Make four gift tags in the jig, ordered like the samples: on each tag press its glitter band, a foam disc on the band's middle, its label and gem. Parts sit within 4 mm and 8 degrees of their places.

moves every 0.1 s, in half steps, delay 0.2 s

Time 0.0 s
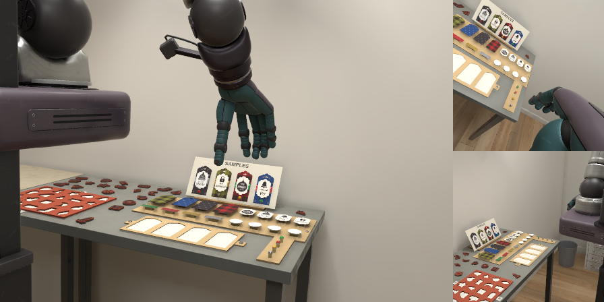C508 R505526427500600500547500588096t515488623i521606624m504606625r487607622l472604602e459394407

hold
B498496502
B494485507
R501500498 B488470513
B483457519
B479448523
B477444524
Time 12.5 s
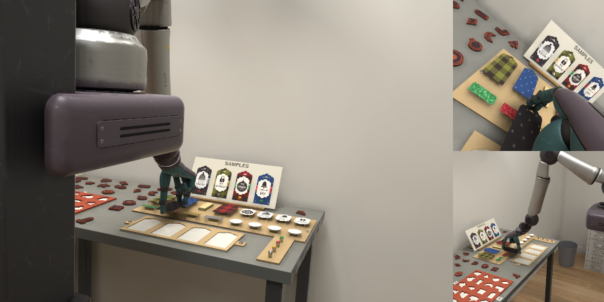C508 R465576519501600502535497593094t515493624i524601625m506602625r490540565l478539558e457440472

R448524431
R471518460
hold
hold
hold
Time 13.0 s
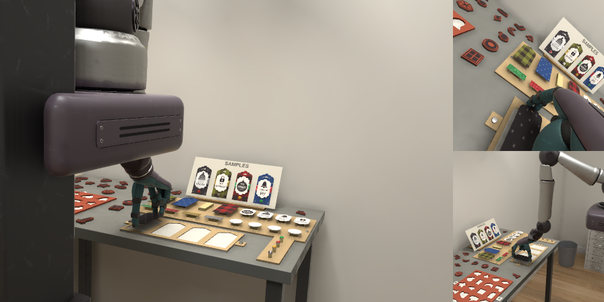C508 R453580504501600502535498594094t515493624i524601625m506602625r490540565l478539558e449442472

hold
R499504497499498502500
R499508497500496500500t500503501i500498500m500499500
R499510497t500501500i500499500m500499500
Rt500499500i500501500m500501500
Rt500497500i500500501m500504500
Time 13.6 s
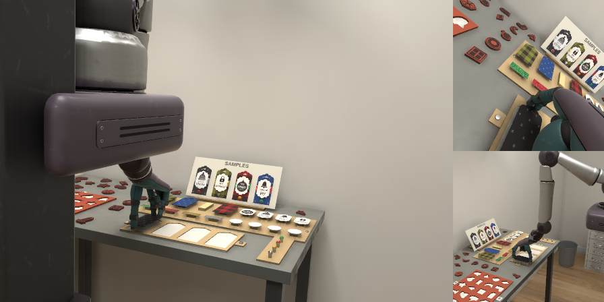C508 R453582503501600502534498594094t515493624i524601625m506602625r490540565l478539558e449443472

Rt500496499i500505499m500505500
Ri500503499m500503500
Rm500500499
Rm500499500r500500501l500500501
hold
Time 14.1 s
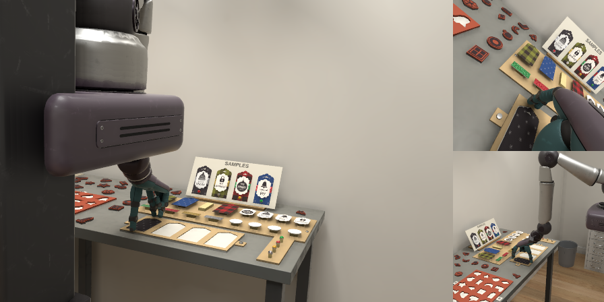C508 R452582503501600502534498594096t515489623i524605624m506606625r490540565l478539558e449444473

Rt500500501
hold
Rt500501501
hold
hold
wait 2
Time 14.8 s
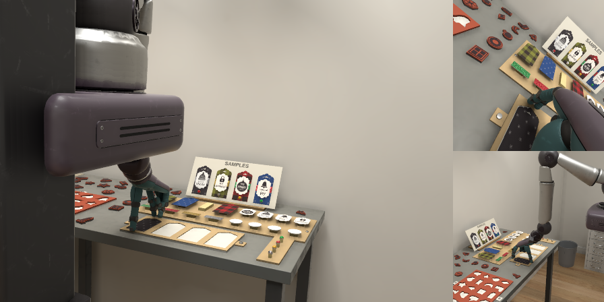C508 R452582503501600502534498594096t515489623i524605624m506605625r490540566l478539559e449444473

R501486509
R502472527
R504462564500502500500
R508460598
R508468624
R509476637502502501500
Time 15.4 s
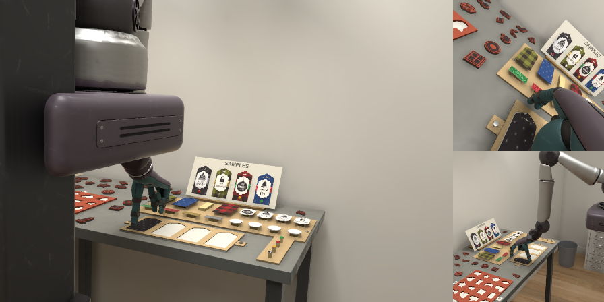C508 R453579507501600502534498594096t515489623i524605624m506605625r490540566l478539559e448441472

R509486642502504501500
R510494645
R510500645502504501500
R508506639
R504508618502502501500
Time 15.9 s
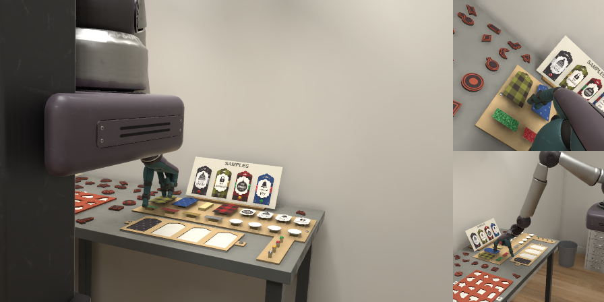C508 R455576533501600502536498593096t515489623i524605624m506605625r490540566l478539559e441443472

R499508592
R499506556
hold
R501500507
hold
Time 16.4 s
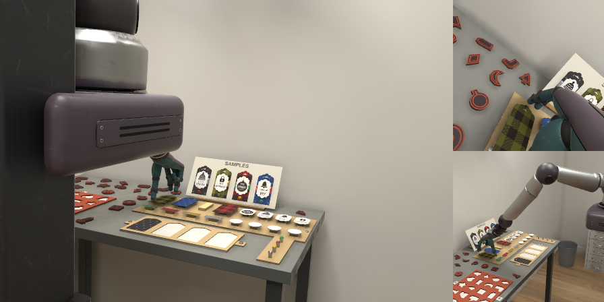C508 R455577556500600502537498593096t515489623i524605624m506605625r490540566l478539559e426460473

hold
hold
R502510496
R502520496
R503526497501502498500
R503522499
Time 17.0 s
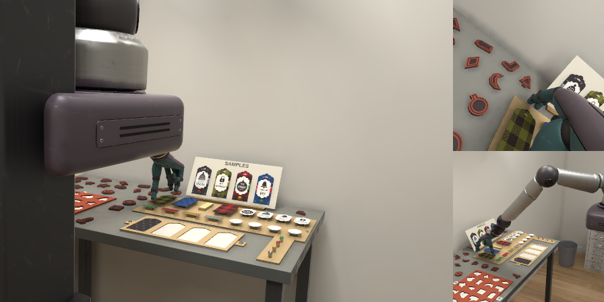C508 R455578557500600502537498593096t515489623i524605624m506605625r490540566l478539559e425462473

R501514498
R501506498
hold
hold
Rt500506501i500493501m501494500
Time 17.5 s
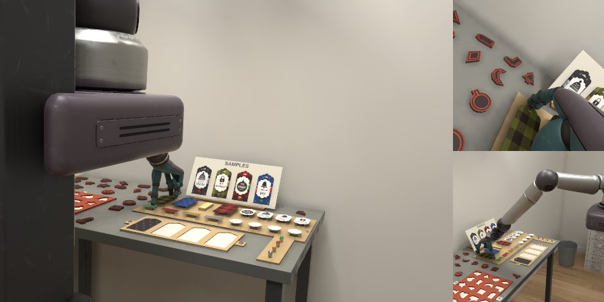C508 R456582557501600502538497592096t515489623i524605624m506605625r490540566l478539559e424467473

Ri500491501
Rt500506501m500494500
Rt500502501i499498500m500499500
Ri499499501
R502494496r500500499l501500499
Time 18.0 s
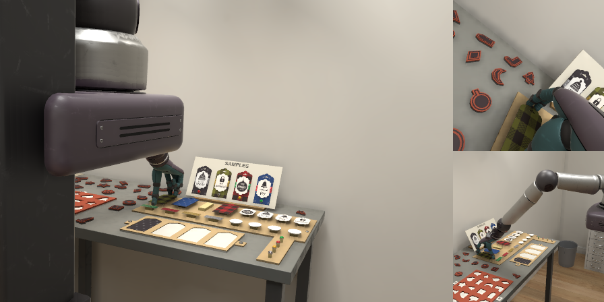C508 R456582557501600503538497592094t515491623i524599625m506600625r490540566l478539559e424467473

R502488494
R506480481
R511476461
R519476426
R525478396500498500500
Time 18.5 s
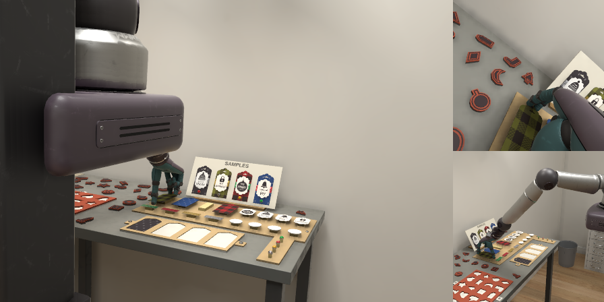C508 R456581556501600503538497592095t515491624i524600625m506601625r490540565l479539558e425465473

R527480375
R526484368
R524488367500496500500
R525494365
R525500363
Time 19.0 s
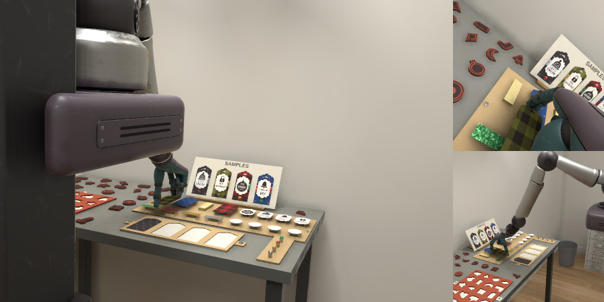C508 R461577535502600503538497592095t515491624i524600625m506601625r490540565l479539558e445446473

R527504364499498502500
R527512364
R529518371499498502500
R524522393
R516522422
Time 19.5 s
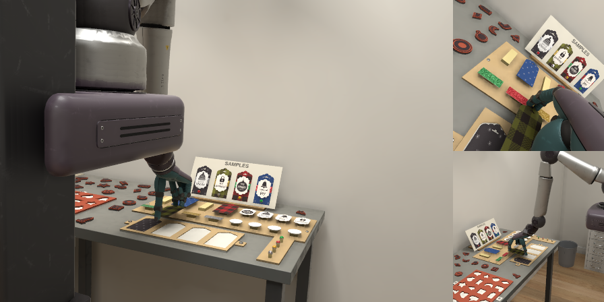C508 R466578509502600503536497593095t515491624i524600625m506601625r490540565l479539558e460440471

R509516456
hold
hold
hold
R502498496
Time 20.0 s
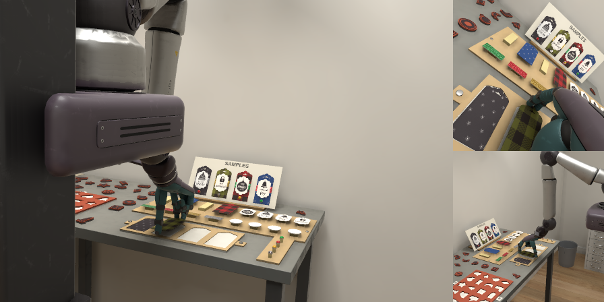C508 R469581497501600503536497593095t515491624i524600625m506601625r490540565l479539558e467443472

hold
R501500498500498500500
R503502499
R502504501499496502500t500501500i500499500
R503504499t499500500i500499500
Rt500498499i500502500m500502500
Rt500497499i500504500m500504500
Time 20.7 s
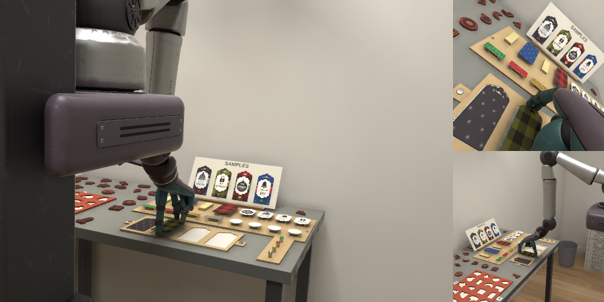C508 R469582497501600502535498594095t515491624i524600625m506601625r490540565l479539558e468443472

hold
Rt500499500i500502500
Rr500500501l500500501
Rt500501501
hold
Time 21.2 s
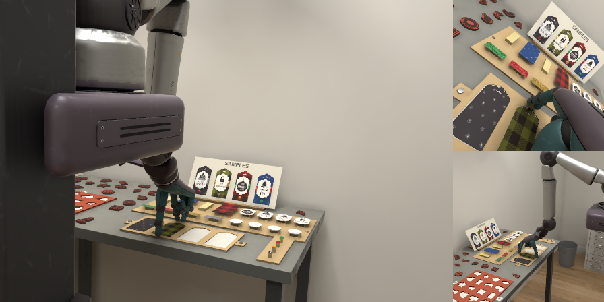C508 R469582497500600502534498594096t515488623i524604625m506605625r490540565l479539558e469444472

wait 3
R508484507
R521472524
R545460553
R569460580502502501500
R587468600
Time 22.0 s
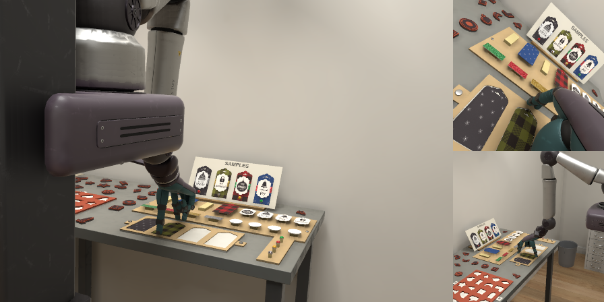C508 R470581498500600502534498594096t515489623i524603625m506605625r490540566l479539559e469442471

R595478612
R598486615
R600494616501500498500
R598500615
R595506612
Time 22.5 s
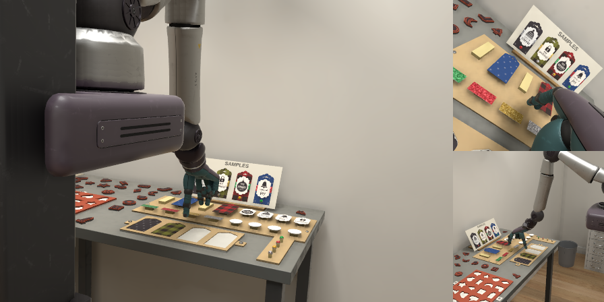C508 R485575517500600502535498594096t515489623i524603625m506605625r490540566l479539559e476439468

R582508596
R563510573
R539508542
hold
R507500505
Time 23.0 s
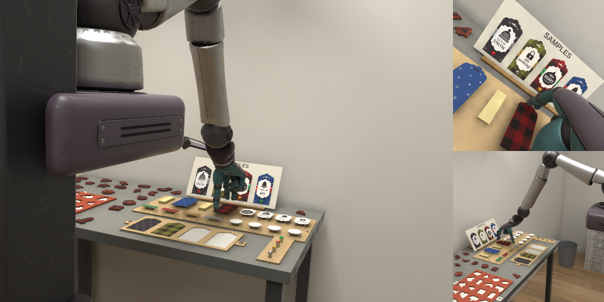C508 R502577538501600502535498594096t515489623i524603625m506605625r490540566l479539559e483448470

R503498499500502500500
hold
R501498498
hold
R497506501
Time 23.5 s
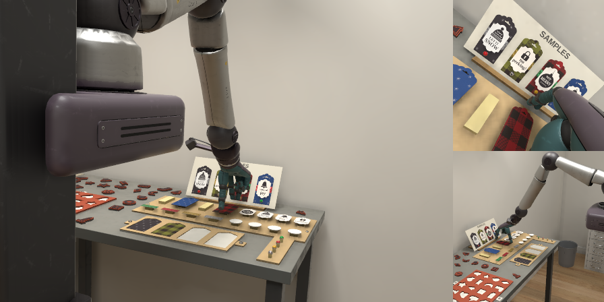C508 R505577541501600502535498593096t515489623i524603625m506605625r490540566l479539559e484450470

R495518502
R492526503
R495526502
R498520499
R501512498
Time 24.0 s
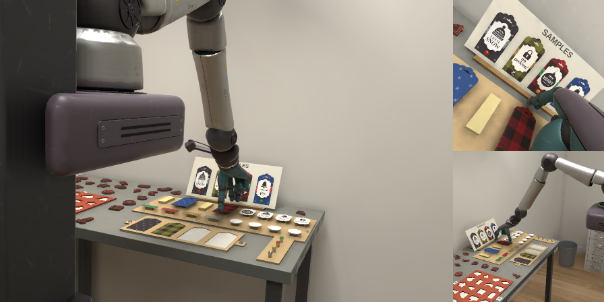C508 R504579541501600502536498593096t515489623i524603625m506605625r490540566l479539559e483452471

hold
hold
hold
Rt500510501i500497500m500494500
Ri500497500
Rt500503501i500500499m500494501
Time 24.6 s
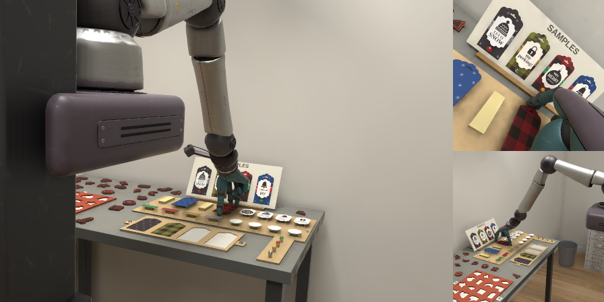C508 R504582542501600502536498593096t515489623i524603625m506605625r490540566l479539559e483455472

Rt501503501i500503499m500499500
R499496497
R499490497r500500499l500500499
R496484488t499504501
R492476473
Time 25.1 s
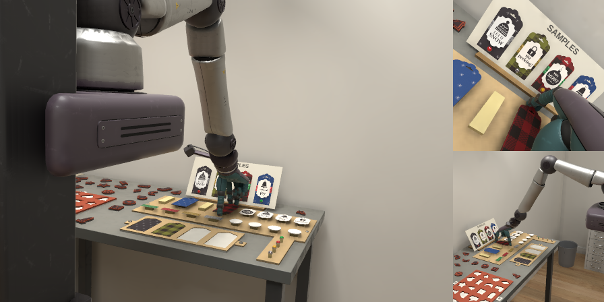C508 R504582542501600502536498593095t515492624i524601626m506601625r490540566l479539559e483454472

R481474445
R469474412
R459478384
R452482368
R448490362e510454476
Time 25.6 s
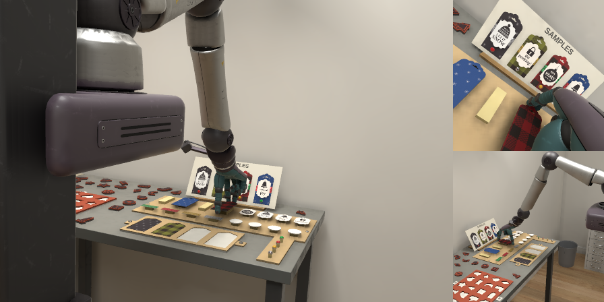C508 R501578535501600503536497593095t514492624i524602626m506602625r490540565l478539558e483448470

R449496360
R449506360
R450514363
R455520378
R465524406
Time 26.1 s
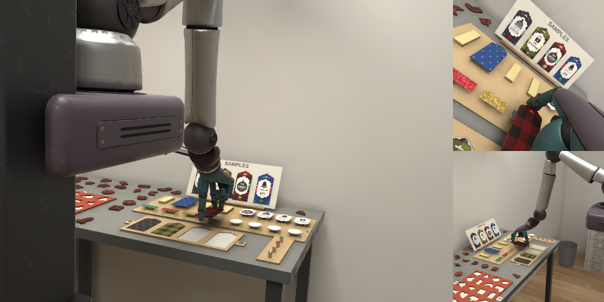C508 R492577509501600503536497593095t514492624i524602626m506602625r490540565l478539558e485439465

R477520439
hold
hold
hold
hold
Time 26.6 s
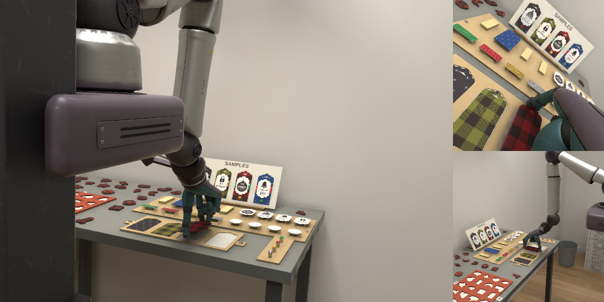C508 R485581492501600503536497593095t514492624i524602626m506602625r490540565l478539558e486442466

hold
R502504496
R500508494498498499500t500502501i500501500
R500510494t500501500m500499500
Rt500499500m500501500
Rt500497499i500501500m500503500
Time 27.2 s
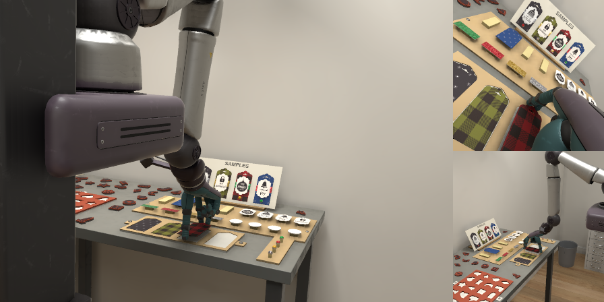C508 R485582491501600502535498594095t514492624i524602625m506602625r490540565l478539558e486443467

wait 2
Rm500502500
Rm500501500r500500501l500500501
Rt501500500
Ri500502499
hold
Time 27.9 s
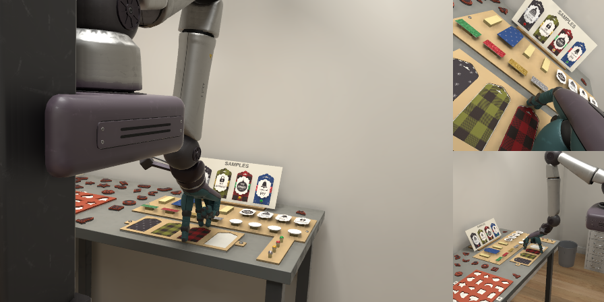C508 R485582491501600501535498594096t514489623i524602626m506605625r490540565l478539559e486444467

hold
Rm500499500
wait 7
R498486510
R496474526
R490464563
R483462595502500501500
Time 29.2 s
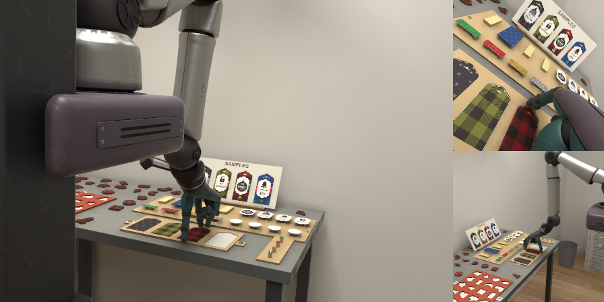C508 R485582491501600501535498594096t515489623i524600626m506605625r490540566l478539559e486444467

R478468618
R474474632
R473484636
R474488638
R475494637502502501500
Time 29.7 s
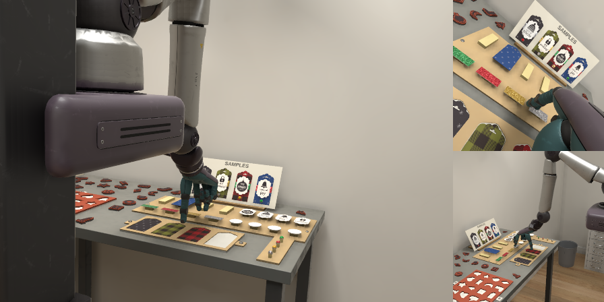C508 R482576508501600502535498594096t515489623i524600626m506605625r490540566l478539559e477438467

R475498637
R475504637
R474508632
R476508613
R480508587
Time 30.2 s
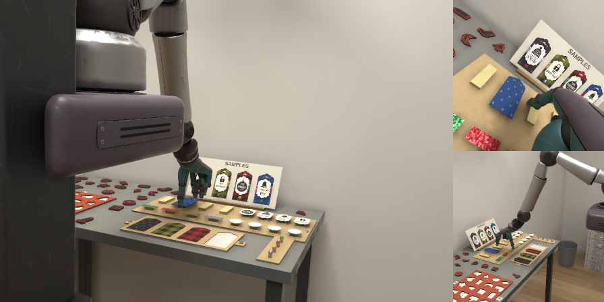C508 R477576536500600502536498593096t515489623i524600626m506605625r490540566l478539559e463444473

R487504553
hold
hold
hold
hold
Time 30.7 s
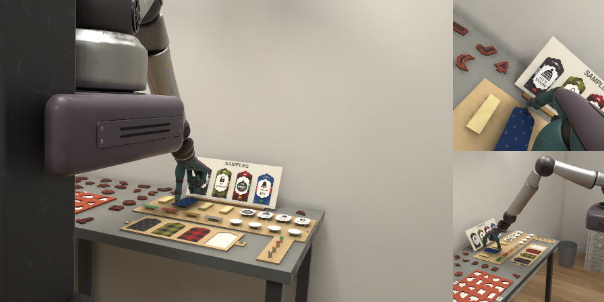C508 R473577553500600502536498593096t515489623i524600626m506605625r490540566l478539559e450454476

R501512498
R501524498
R501530498500498500500
R501524498
R502514496
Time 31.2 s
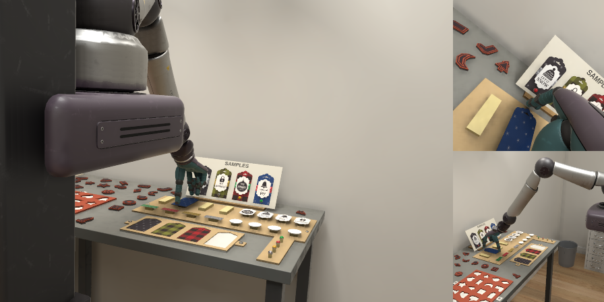C508 R473579553500600502536498593096t515489623i524600626m506605625r490540566l478539559e450455476

R502508496
hold
hold
Ri500505498
Rt500504501i500504499m500494500
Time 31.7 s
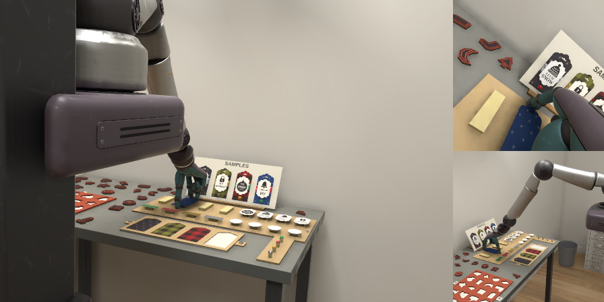C508 R473582553500600502535498594096t515489623i524601626m506605625r490540566l478539559e451458477

hold
Rm500494500
Rt500504501i500501500m500499501l501500500
R501494498i500499500
R501490498r500500499l501500499
R505484489
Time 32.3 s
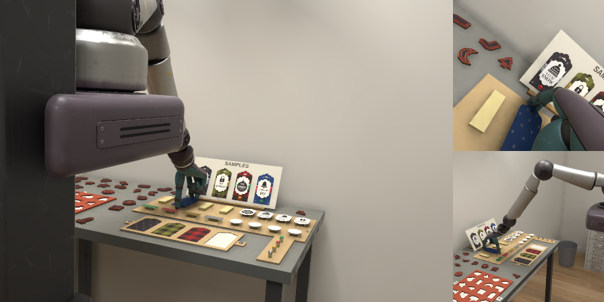C508 R473582553500600502535498594096t515491624i524604625m506601625r490540566l478539559e451458477

R513480473
R525478443
R537476414
R547478390
R551482376
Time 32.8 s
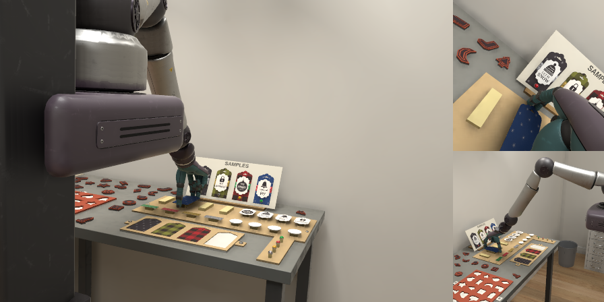C508 R475580550501600502535498594095t515493624i524603625m506602625r490540565l479539558e454454476

R551486370
R552490368
R552494368
R554498368
R554502368
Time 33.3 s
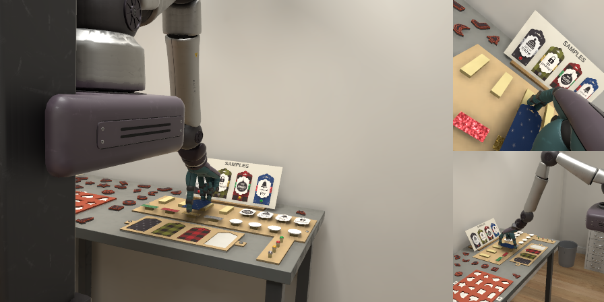C508 R484577527501600503535497594095t515493624i524603625m506602625r490540565l479539558e474443470

R554504368
R554510368
R553516370
R547520385
R536522411
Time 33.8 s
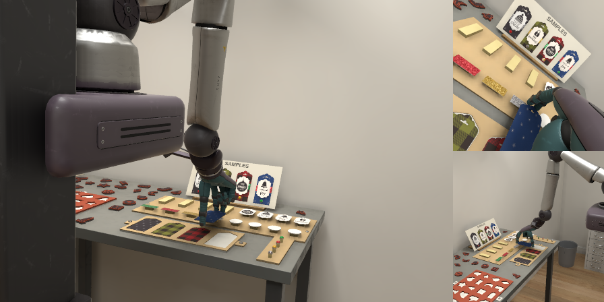C508 R495577502501600503535497594095t515493624i524603625m506602625r490540565l479539558e493439462

R522518442
R511510468
R504504484
hold
hold
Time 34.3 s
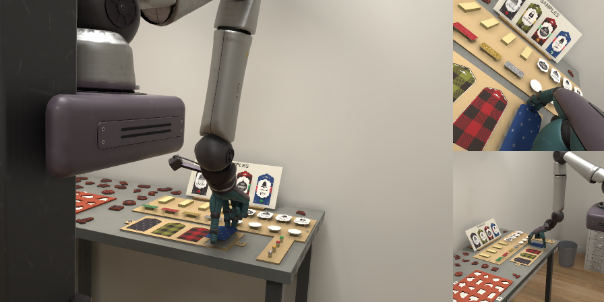C508 R502581485500600503535497594095t515493624i524603625m506602625r490540565l479539558e505443456

hold
R498504499498500499500
R498506499498498499500t499502500
R496506498t500501500m500499500
R499504497t500499500i500501500m500501500
Rt500497500i500503499m500504500
